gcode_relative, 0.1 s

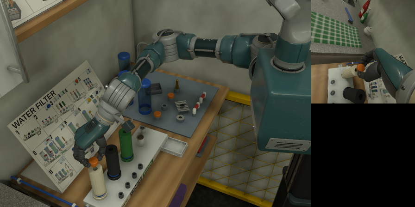R 561 84 205, 3 2 -100, 82 57 3, 22, tips 15 26 125, 24 64 125, 6 63 126, -10 43 56, -22 42 51. Base. Camera 282 708 962, 10 -76 -64, -99 -12 -2

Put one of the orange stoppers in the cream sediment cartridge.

G91 G1 X0.0 Y0.3 Z0.0 A0.0 B0.0 C0.0 S7.2
